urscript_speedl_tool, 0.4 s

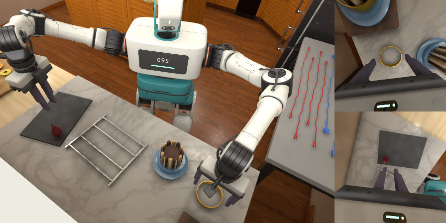R -408 562 481, 0 100 0, 27 0 96, 27. L 185 682 213, 0 100 0, -81 0 58, 110. Base. Camera 1618, 4 77 63, 100 -5 0

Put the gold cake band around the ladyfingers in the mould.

speedl(in_tool([0.000, 0.000, 0.000, 0.00, 0.00, 0.00]), a=5) # right
rq_move(201) # right
speedl(in_tool([0.001, -0.002, 0.007, -0.01, -0.01, -0.04]), a=5) # left
rq_move(36) # left
set_base([0.000, 0.000, 0.000])
